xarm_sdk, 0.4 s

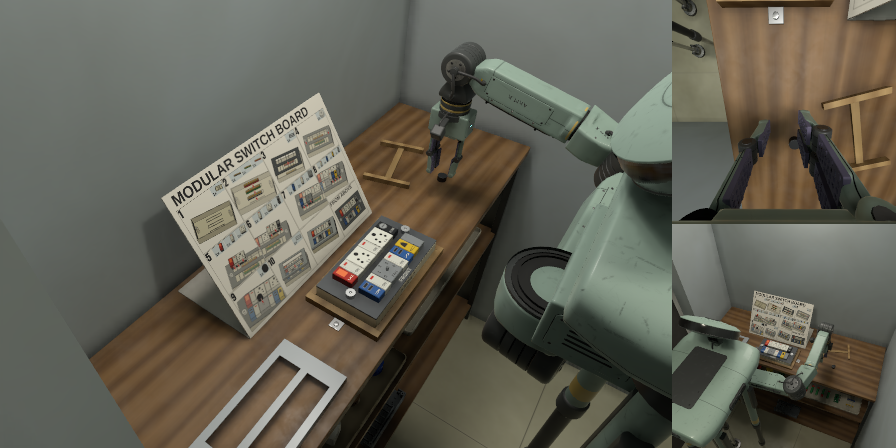R 545 -392 897, 0 1 -100, 100 -1 0, 35. Base. Camera 235 497 1566, 41 -60 -69, -82 -57 1
arm.set_servo_cartesian([545.3, -392.0, 896.6, -179.8, -0.4, 89.7])
arm.set_gripper_position(248)
base.move(0.0, 0.0, 0.0)

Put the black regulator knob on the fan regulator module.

arm.set_servo_cartesian([559.3, -458.5, 883.1, -180.0, 0.2, 89.7])
